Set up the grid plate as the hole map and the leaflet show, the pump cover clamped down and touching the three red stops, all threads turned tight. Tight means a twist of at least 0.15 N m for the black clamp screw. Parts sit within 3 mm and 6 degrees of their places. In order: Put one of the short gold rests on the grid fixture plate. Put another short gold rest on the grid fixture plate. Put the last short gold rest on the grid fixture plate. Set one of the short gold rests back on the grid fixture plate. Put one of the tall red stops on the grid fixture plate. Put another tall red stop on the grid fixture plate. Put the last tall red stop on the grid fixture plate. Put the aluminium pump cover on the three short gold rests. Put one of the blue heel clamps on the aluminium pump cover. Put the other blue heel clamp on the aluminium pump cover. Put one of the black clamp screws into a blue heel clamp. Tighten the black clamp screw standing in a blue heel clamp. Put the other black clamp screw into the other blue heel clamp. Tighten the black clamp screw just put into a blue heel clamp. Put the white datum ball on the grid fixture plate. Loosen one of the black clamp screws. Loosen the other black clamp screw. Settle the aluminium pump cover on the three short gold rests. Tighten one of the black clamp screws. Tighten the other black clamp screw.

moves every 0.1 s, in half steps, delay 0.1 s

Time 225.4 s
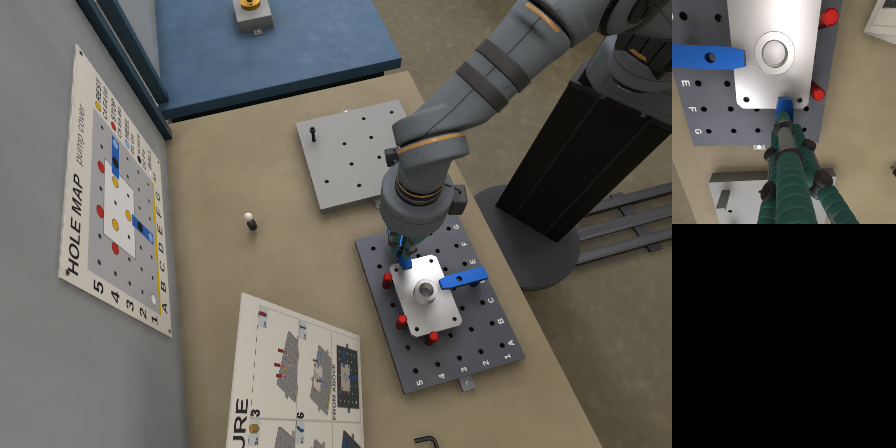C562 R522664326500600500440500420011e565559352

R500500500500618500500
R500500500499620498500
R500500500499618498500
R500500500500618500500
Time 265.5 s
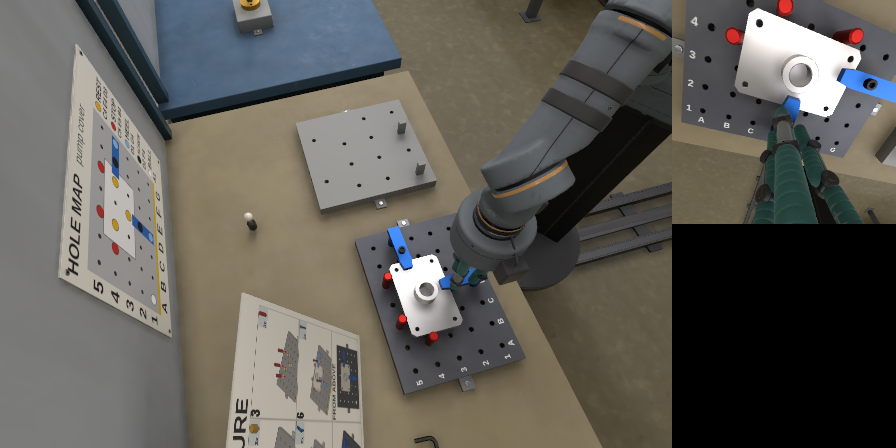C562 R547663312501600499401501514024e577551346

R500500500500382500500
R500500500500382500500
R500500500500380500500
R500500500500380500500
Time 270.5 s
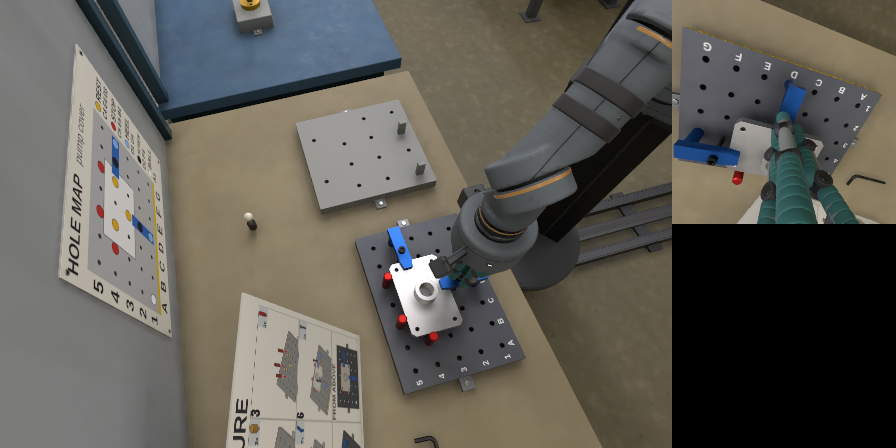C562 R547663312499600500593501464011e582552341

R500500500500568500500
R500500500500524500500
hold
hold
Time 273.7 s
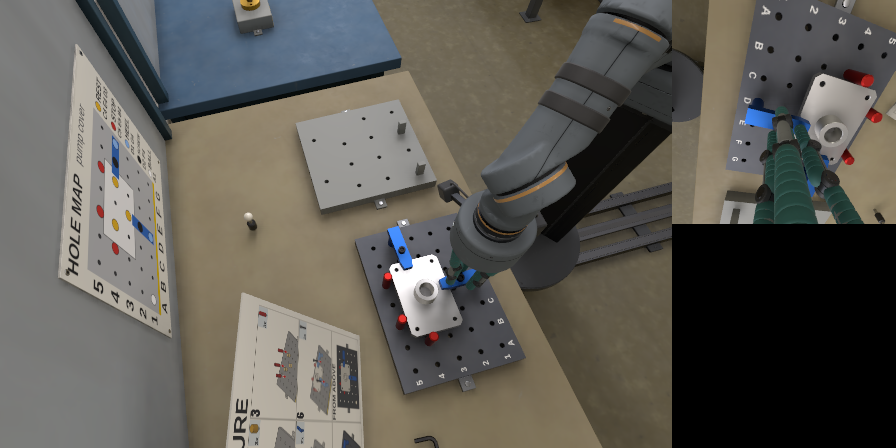C562 R547663312501600500484500401024e575553348

R500502500500430500500
hold
hold
hold
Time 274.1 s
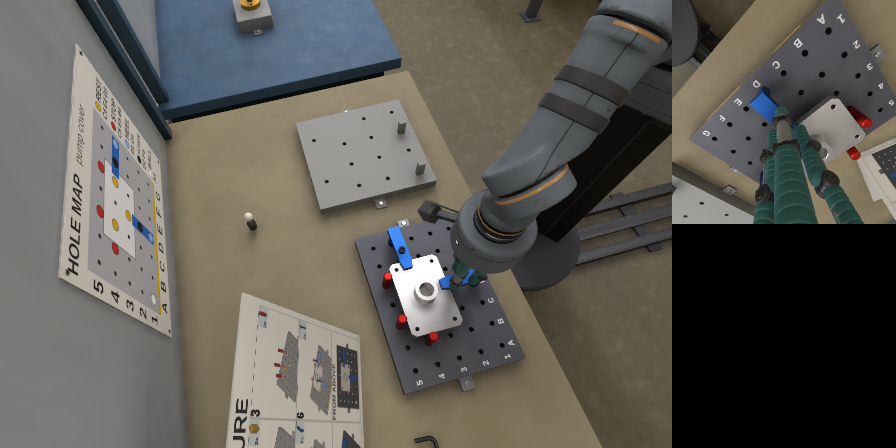C562 R547664312500600501526500403024e575553349

R500500500500500500475
hold
hold
hold
hold
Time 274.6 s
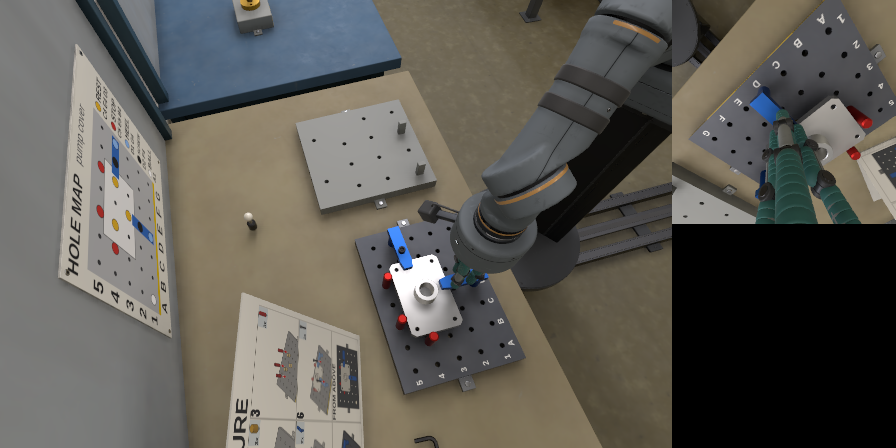C562 R547664312500600501526500403013e575553349

hold
hold
hold
hold
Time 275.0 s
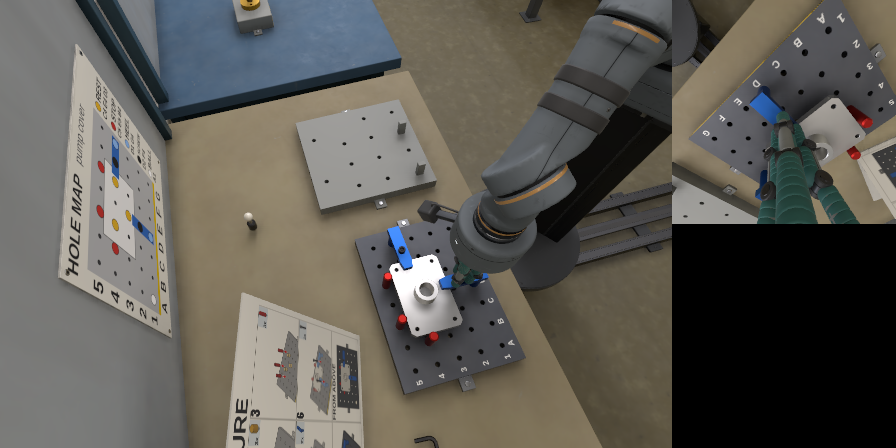C562 R547664312500600501526501403012e575553349

hold
hold
hold
R500498500500526500500
R500498500500574500500
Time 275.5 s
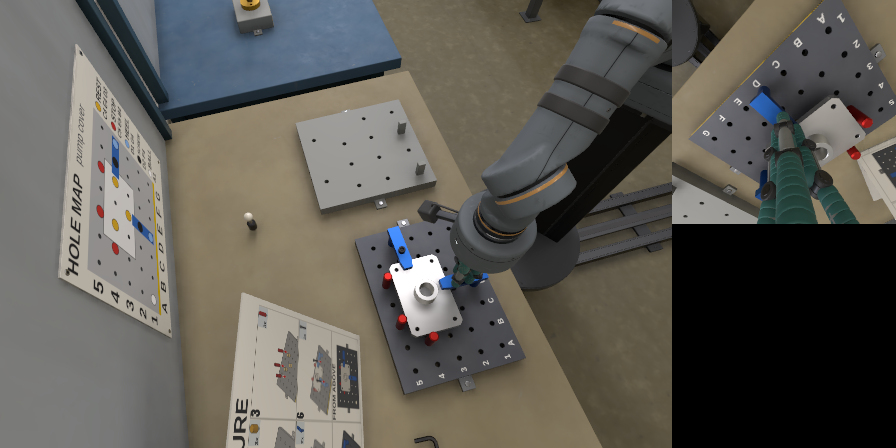C562 R547664312500600501526501403011e575553349

R500498500500608500500
R500498500500618500500
R500498500499618498500
R500498500499618498500
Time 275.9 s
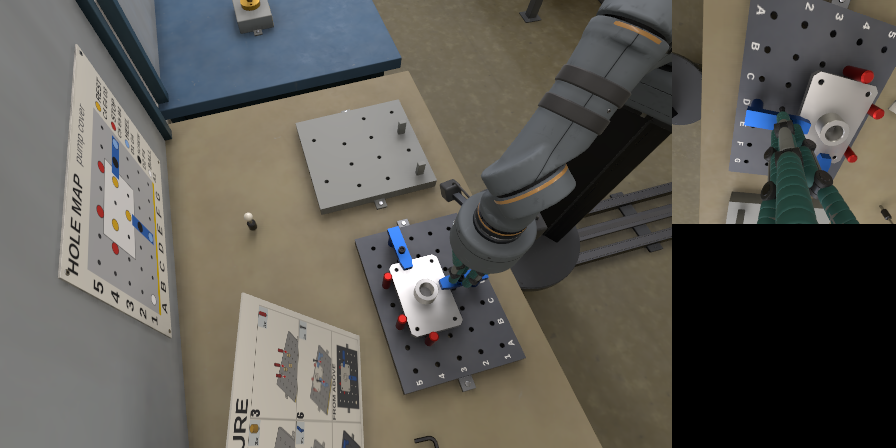C562 R547664312500600501458501409011e575553348

R500498500500618500500
R502498499500618500500
R500498500500618500500
R500500500499618498500
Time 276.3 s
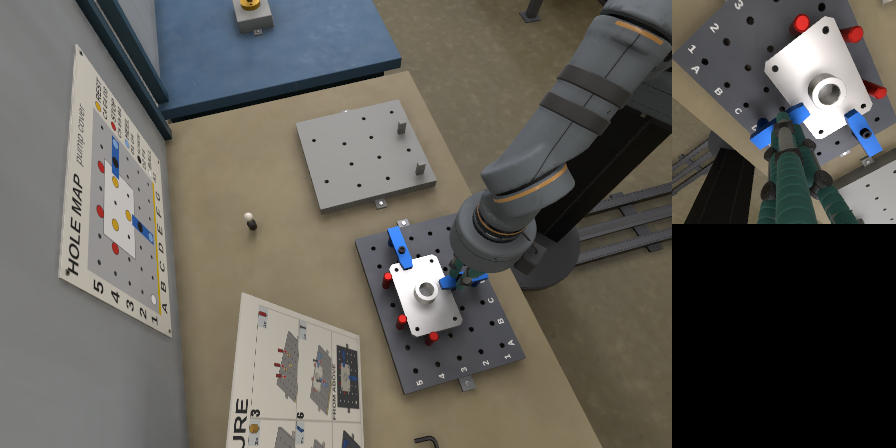C562 R547664312500600500403500474011e576552346

R500500500499620498500
R500500500500618500500
R500500500500618500500
R500500500500618500500
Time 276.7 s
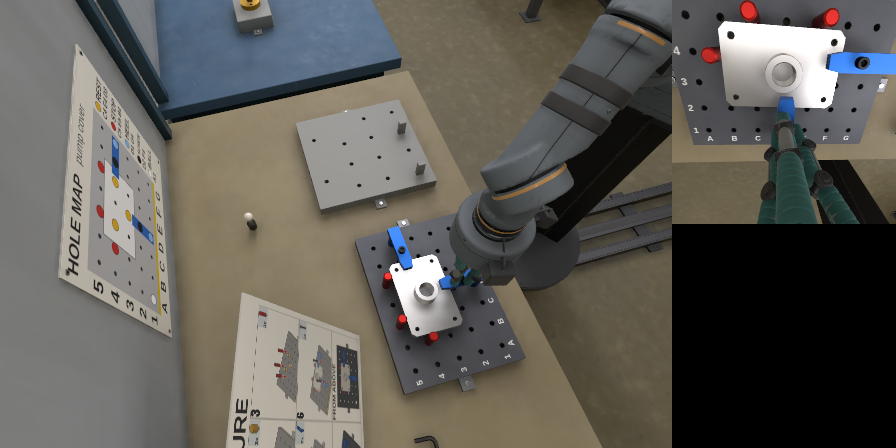C562 R547664312500600499419500559011e577551345

R500500500500618500500
R500500500500618500500
R500500500500620500500e502500499
R500500500500620500500
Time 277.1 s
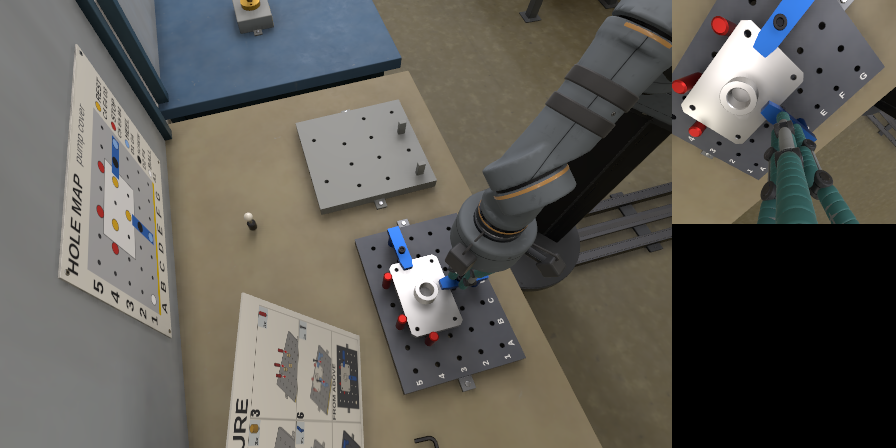C562 R547664312500600500494500600011e579551343

R500500500499618498500
R500500500499618498500
R500500500500618500500
R500500500500618500500
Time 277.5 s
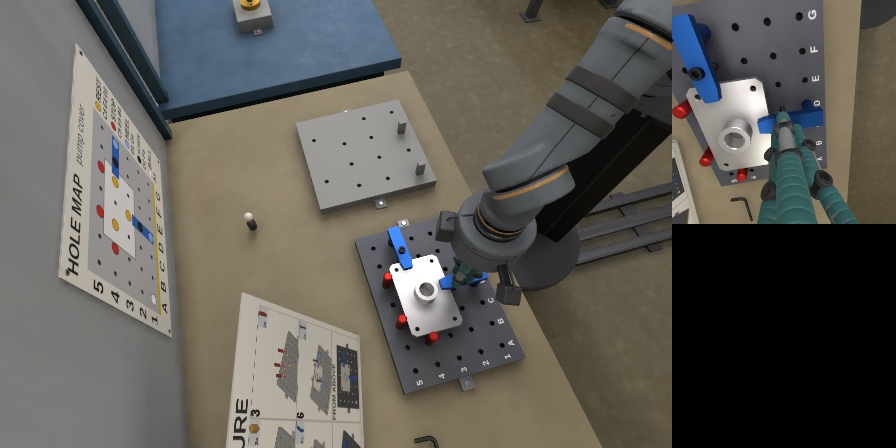C562 R547664312500600500574500567011e579551343

R500500500500618500500
R500500500500618500500
R500500500500620500500
R500500500500620500500
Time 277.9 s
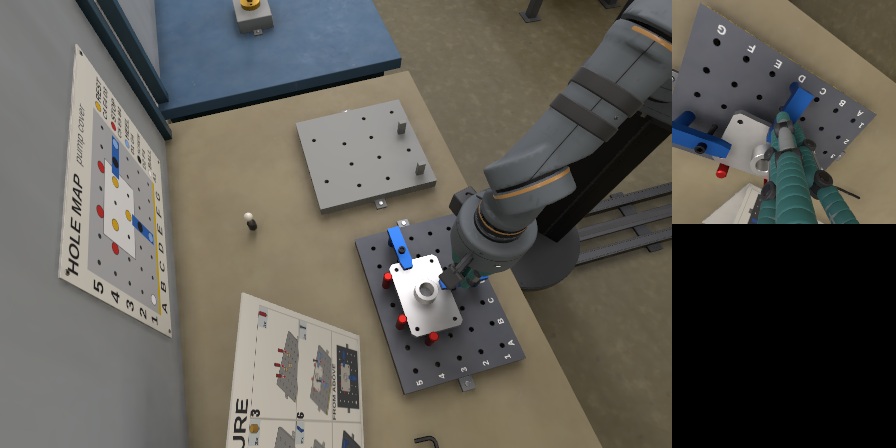C562 R547664312499600500599500486011e581552341

R500500500502592499500
R500500500500544500500
hold
hold
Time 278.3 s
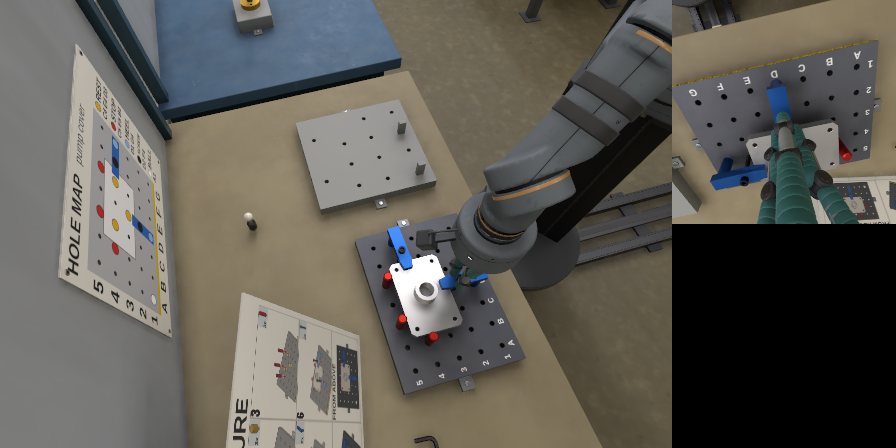C562 R547664312500600501571501429011e583553340

R500498500500500500513
R500496500500492500500
R500496500500450500500
R500498500500406500500
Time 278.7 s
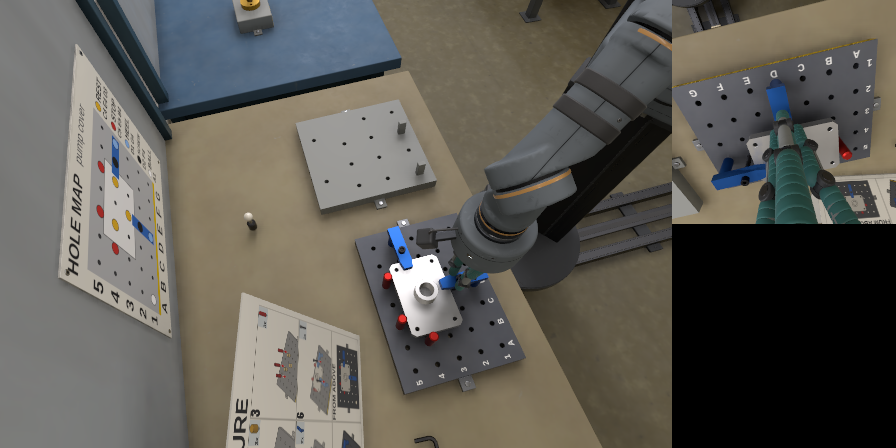C562 R547663312499600500572501431020e583552340

R498500501500386500500
R500500500502382499500
R502500499500382500500
R502500499500382500500
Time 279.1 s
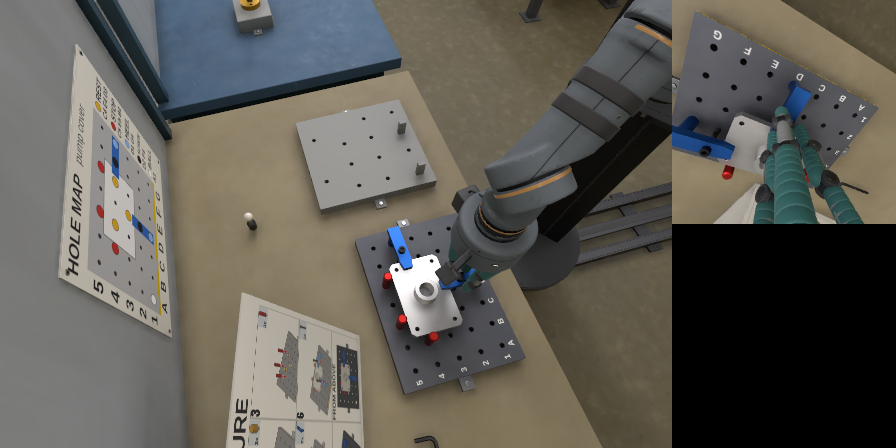C562 R546663312499600501600501501024e581552341

R500500500500382500500
R498500501500382500500
R498500501500382500500
R500500500500380500500
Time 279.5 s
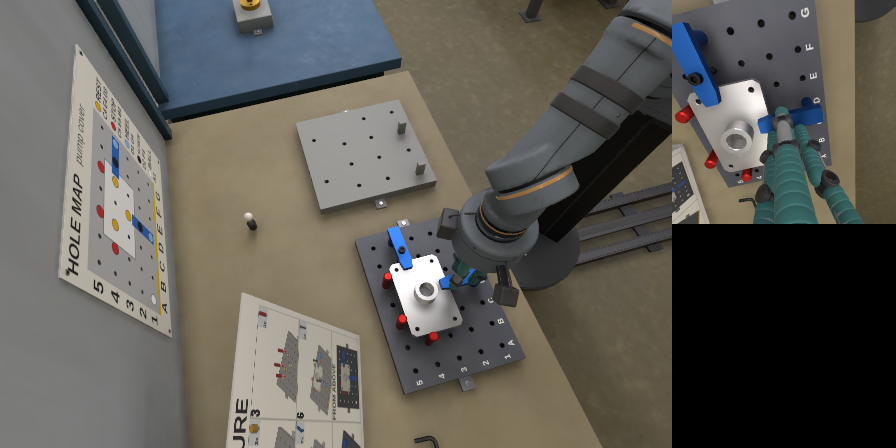C562 R547663312499600500563500578024e580551343

R502500499500380500500
R500500500500382500500
R500500500500382500500
R500500500502382499500
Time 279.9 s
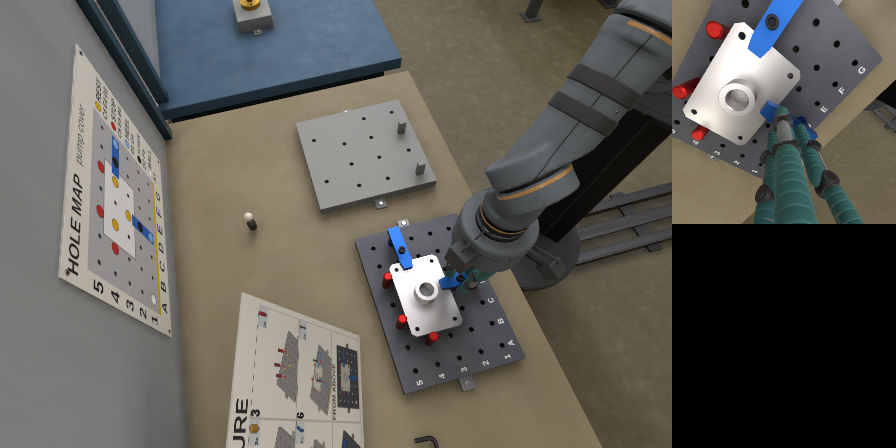C562 R547663312499600500479500598024e578551344

R500500500502382499500
R500500500499382498500
R500500500499382498500
R500500500500382500500
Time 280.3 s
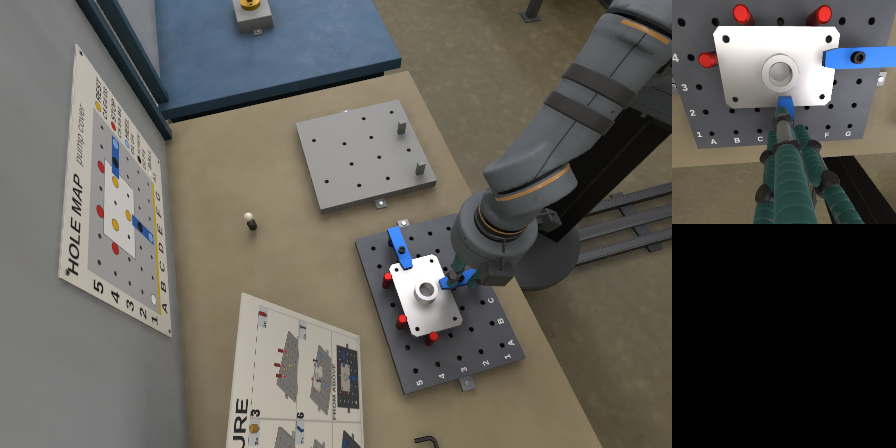C562 R547663312500600500411500546024e577551346

R500500500500382500500
R500500500500382500500
R500500500500382500500
R500500500500380500500
